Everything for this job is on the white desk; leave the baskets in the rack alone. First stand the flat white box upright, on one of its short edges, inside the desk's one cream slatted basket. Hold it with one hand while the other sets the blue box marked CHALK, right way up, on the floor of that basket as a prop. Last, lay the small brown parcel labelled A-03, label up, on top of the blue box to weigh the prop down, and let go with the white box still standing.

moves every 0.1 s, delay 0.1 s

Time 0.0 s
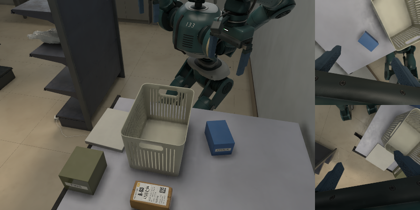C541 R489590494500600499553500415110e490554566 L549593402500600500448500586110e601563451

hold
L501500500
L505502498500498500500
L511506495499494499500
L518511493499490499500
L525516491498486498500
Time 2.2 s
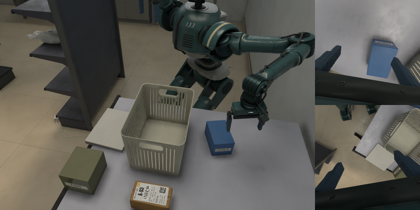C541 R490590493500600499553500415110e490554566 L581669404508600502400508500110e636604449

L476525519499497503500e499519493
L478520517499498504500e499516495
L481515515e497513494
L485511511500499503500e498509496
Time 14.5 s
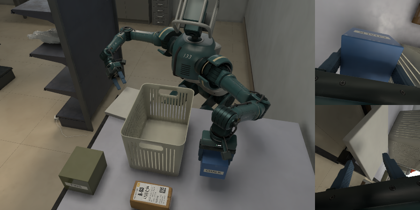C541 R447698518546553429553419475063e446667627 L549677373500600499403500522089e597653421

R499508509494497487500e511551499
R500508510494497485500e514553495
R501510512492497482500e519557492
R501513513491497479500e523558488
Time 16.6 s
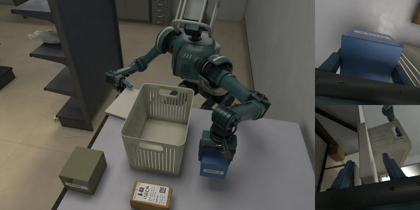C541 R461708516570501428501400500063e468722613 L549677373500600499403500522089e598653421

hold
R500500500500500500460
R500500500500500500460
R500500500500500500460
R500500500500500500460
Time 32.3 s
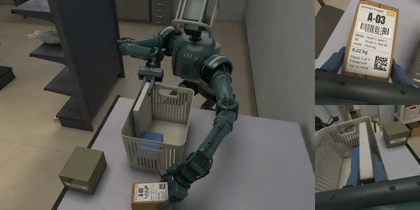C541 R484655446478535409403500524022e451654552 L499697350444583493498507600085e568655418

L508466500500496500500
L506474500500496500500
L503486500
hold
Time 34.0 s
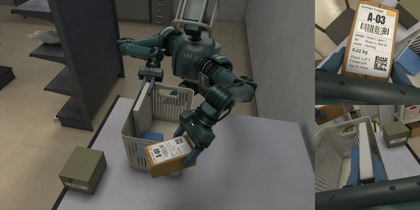C541 R484655446478535409403500524022e451654552 L514644360451584477466506594085e582634424

L496490555502488502500
L493497556502489502500e520503503
L491503556502489502500e515501503
L490507557502488502500e511500503
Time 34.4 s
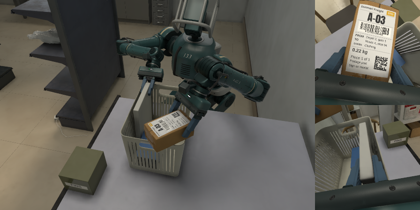C541 R484655446478535409403500524022e451654552 L513639382454583469450504586085e594635425

L488513555502487501500
L486520551502486501500
L482532541502485502500
L481542529502484502500
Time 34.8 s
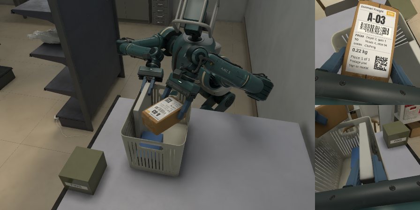C541 R484655446478535409403500524022e451654552 L509643404460583462434502575085e596634426

L481548515502485501500e487499497
L484548506502488501500e488500497
L490539501501493501500
L496529499
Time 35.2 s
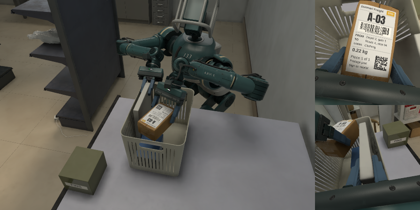C541 R484655446478535409403500524022e451654552 L501662412467584456419499559085e591634425

L499515499500499500500
L500505500
hold
hold
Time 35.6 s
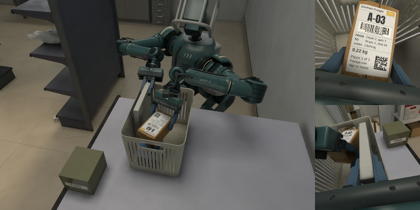C541 R484655446478535409403500524022e451654552 L500670412469584455417499556085e591636424

L498507499
L495515499
L494522499
L493524500499500500500
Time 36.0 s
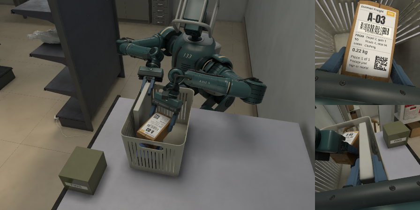C541 R484655446478535409403500524022e451654552 L500673412469584455417499556085e590637424

L494522500
L495518501
L497512501
L498509500500500500512e500499500
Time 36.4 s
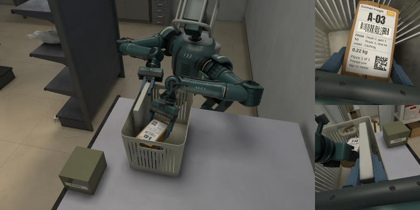C541 R484655446478535409403500524022e451654552 L497682412469584455417500556085e588639422

hold
L500503500
hold
hold
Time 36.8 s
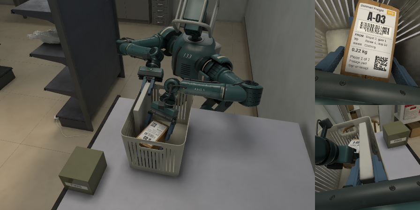C541 R484655446478535409403500524022e451654552 L497684412469583455417500556097e587639422

L500500500
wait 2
R499502500 L500490500
R499501500 L501480500
L505467503502501502500
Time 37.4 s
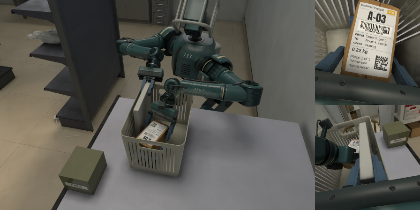C541 R484655446478535409403500524022e451654552 L497683412469584455417500556097e587638423

R500500500 L511460506503502505500
L517456506504502506500
R500501499500500500510 L521455506503502505500e520500505
L523455502501500502500e515495506
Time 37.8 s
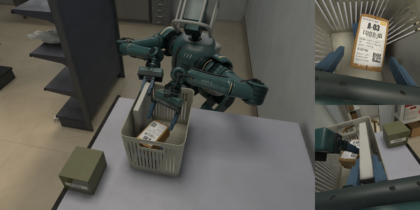C541 R484655446478535409403500524022e450654552 L501668414463583458419493558097e593638424

R501500500 L524455498499499499500e509491506
L525458494498498496500e505489506
L526459493497498495500e503488506
L523467493497498495500e501488506
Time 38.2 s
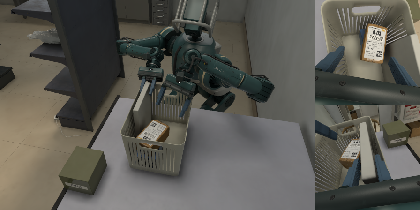C541 R485655446478535409403500524032e451654552 L511649413463583458419493558097e598635426

R500499500 L517476495498499496500
R501493503 L509487497499499497500
R502486507
R503477513
